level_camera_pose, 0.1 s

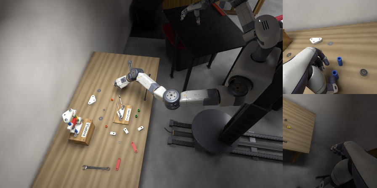R 296 742 1077, 0 100 0, -85 0 53, 96, tips 15 -12 123, 21 106 124, 4 106 125, -13 107 122, -28 104 102. L -203 1104 839, -17 93 33, 94 5 34, 17, tips 16 -24 107, 17 -69 107, 6 -43 74, -10 -40 66, -21 -39 60. Base. Camera 1157, -3 83 56, 100 4 0
R574686519500600500415500553096t500500500i500500500m500500500r500500500l500500500 L449776460483593533594505534017t500500500i500500500m500500500r500500500l500500500 B500500500

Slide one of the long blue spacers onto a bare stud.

L449783462483593533594505535018t500501500r500499500
